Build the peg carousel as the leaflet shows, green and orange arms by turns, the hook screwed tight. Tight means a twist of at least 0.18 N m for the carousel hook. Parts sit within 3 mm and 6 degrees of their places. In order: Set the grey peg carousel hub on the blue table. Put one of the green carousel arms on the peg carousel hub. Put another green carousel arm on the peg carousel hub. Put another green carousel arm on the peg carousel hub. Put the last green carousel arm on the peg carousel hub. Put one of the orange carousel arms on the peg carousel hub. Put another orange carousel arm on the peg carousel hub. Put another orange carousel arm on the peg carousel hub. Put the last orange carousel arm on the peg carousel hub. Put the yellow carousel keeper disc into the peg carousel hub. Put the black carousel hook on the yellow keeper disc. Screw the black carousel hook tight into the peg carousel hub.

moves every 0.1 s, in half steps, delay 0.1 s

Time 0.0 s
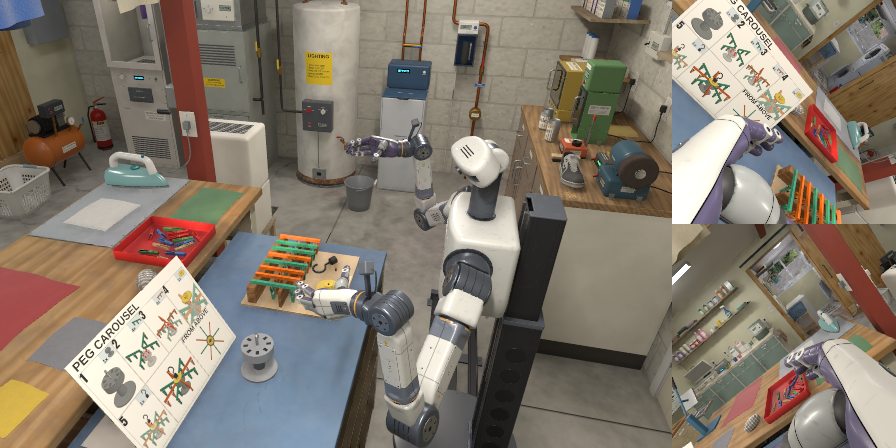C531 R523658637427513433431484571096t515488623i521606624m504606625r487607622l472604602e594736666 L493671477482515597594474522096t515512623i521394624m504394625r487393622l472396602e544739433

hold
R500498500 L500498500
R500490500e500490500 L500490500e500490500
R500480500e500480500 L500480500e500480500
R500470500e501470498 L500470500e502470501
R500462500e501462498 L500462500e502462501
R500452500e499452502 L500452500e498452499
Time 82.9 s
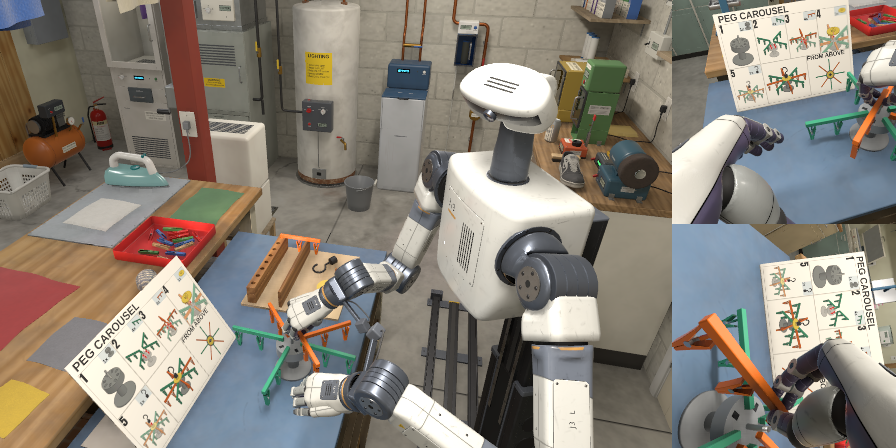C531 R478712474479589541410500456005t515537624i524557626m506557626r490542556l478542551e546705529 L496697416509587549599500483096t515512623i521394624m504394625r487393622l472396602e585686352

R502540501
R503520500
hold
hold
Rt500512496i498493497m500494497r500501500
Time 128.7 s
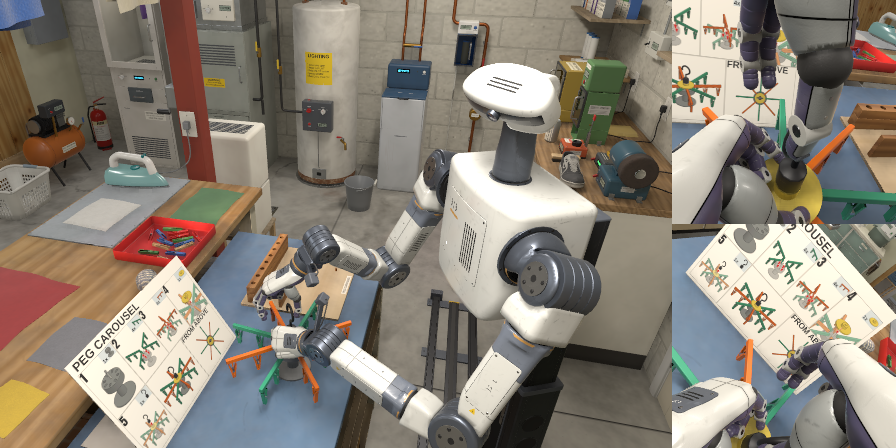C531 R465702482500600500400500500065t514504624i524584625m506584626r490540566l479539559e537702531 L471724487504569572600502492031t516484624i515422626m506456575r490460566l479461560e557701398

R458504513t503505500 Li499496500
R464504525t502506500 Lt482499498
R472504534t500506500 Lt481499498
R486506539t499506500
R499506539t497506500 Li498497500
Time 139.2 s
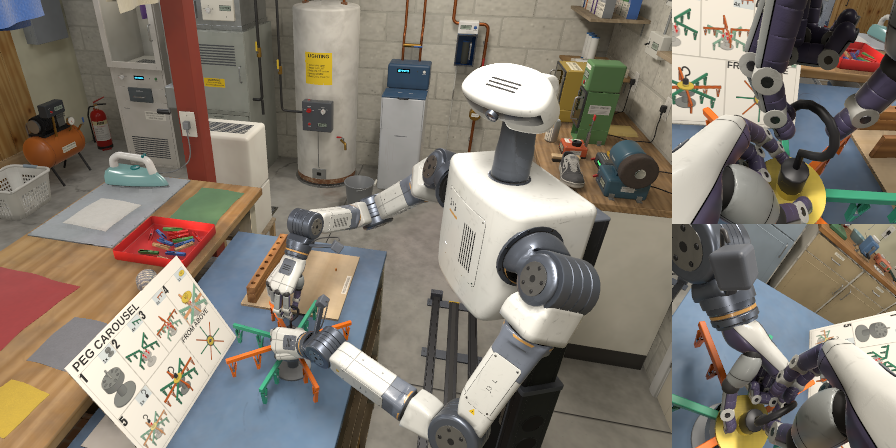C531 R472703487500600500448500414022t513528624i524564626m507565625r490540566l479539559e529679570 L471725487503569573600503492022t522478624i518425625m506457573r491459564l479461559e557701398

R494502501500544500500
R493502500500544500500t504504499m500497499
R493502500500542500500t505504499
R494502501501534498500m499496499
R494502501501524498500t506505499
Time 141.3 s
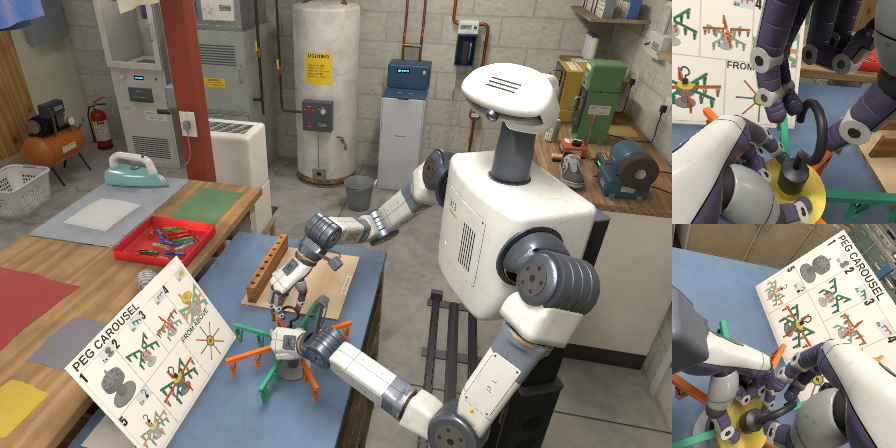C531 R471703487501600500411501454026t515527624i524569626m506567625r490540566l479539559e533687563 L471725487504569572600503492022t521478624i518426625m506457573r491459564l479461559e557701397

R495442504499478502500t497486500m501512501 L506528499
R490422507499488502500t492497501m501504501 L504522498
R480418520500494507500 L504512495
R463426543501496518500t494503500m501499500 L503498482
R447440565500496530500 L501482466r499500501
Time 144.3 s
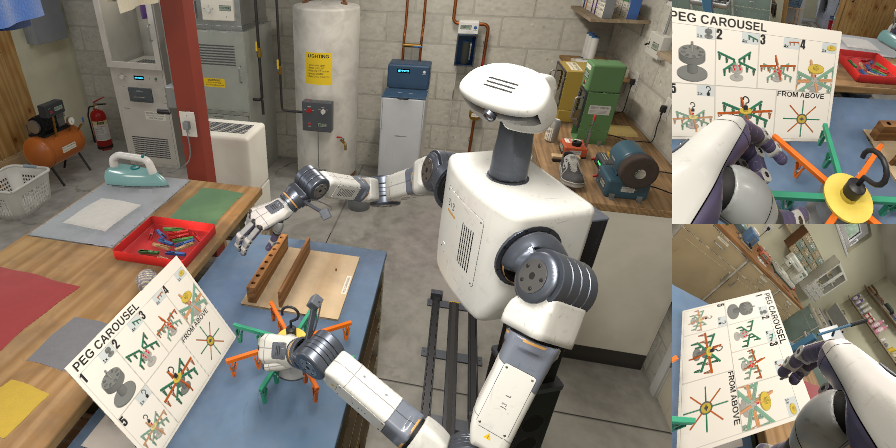C531 R449673513458591497432466435070t515504624i524589626m507589625r490540566l479539559e538669585 L469703456506571570600500492030t515485625i515422625m506457574r490459566l479461560e556693374

done
